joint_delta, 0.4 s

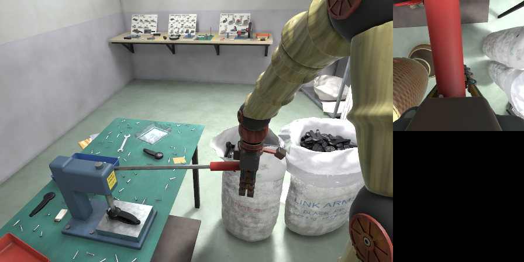R joints 48 2 19 119 -2 36 -64, 324 -327 950, 3 -7 -100, 31 -95 8, 18. Torso joints 167. Base. Camera 123 233 1532, 48 -70 -53, -84 -55 -4

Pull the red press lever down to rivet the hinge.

R499499500500498500503500 T499 B500500500
